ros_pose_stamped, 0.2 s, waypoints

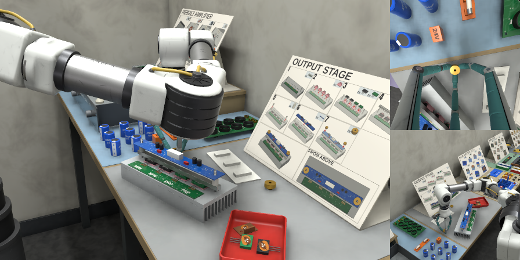R 481 -180 802, 0 0 -100, 62 -78 0, 22, tips 0 -17 199, 15 9 199, -15 9 200. Base. Camera -59 -1003 1246, 55 75 -36, 80 -59 0
pose: {position: {x: 0.4809, y: -0.1799, z: 0.8019}, orientation: {x: -0.945, y: -0.328, z: -0.001, w: 0.000}}
gripper: {position: 0.0217}
thumb: {thumb_x: 0.0000, thumb_y: -0.0175, thumb_z: 0.1992}
index: {index_x: 0.0150, index_y: 0.0086, index_z: 0.1995}
middle: {middle_x: -0.0146, middle_y: 0.0087, middle_z: 0.1995}
base: {forward: 0.0000, left: 0.0000, turn_left: 0.000}

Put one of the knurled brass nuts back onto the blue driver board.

pose: {position: {x: 0.4800, y: -0.1799, z: 0.8157}, orientation: {x: -0.945, y: -0.327, z: 0.003, w: 0.001}}
gripper: {position: 0.0066}
thumb: {thumb_x: 0.0000, thumb_y: -0.0100, thumb_z: 0.1971}
index: {index_x: 0.0057, index_y: 0.0027, index_z: 0.1963}
middle: {middle_x: -0.0044, middle_y: 0.0019, middle_z: 0.1955}
base: {forward: 0.0000, left: -0.0001, turn_left: 0.000}
